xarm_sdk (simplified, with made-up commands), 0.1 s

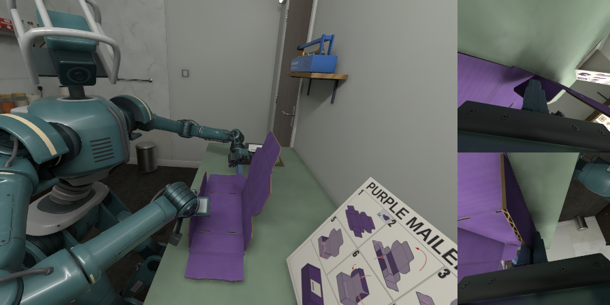R 395 -46 55, -4 72 -69, -99 -9 -4, 3. L 519 219 43, 18 -72 -67, 48 -53 70, 0. Base. Camera 549 -581 469, -10 93 -36, 99 12 5
right.set_servo_cartesian([395.2, -45.9, 54.9, -176.9, 46.3, -82.3])
right.set_gripper_position(21)
left.set_servo_cartesian([518.9, 218.6, 42.7, 134.1, 14.3, 27.5])
left.set_gripper_position(0)
base.move(0.0, 0.0, 0.0)

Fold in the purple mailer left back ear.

right.set_servo_cartesian([395.7, -45.7, 53.9, -177.0, 45.9, -82.5])
right.set_gripper_position(0)
left.set_servo_cartesian([502.9, 183.5, 55.8, 133.6, 3.3, 32.8])
base.move(0.0, -0.2, 0.0)
